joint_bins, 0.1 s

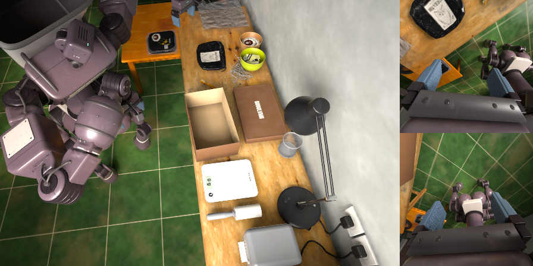R joints 126 48 -57 128 -78 105 -70, 538 -10 272, -2 0 -100, 0 -100 0, 94. L joints -47 59 102 133 111 -98 10, 360 526 308, -2 0 -100, 0 -100 0, 94. Torso joints 45. Camera 1105 -272 1047, -34 39 -86, 79 61 -3

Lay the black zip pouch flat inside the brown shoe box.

126 123 137 129 126 137 132 255 130 125 130 129 129 128 126 255 122
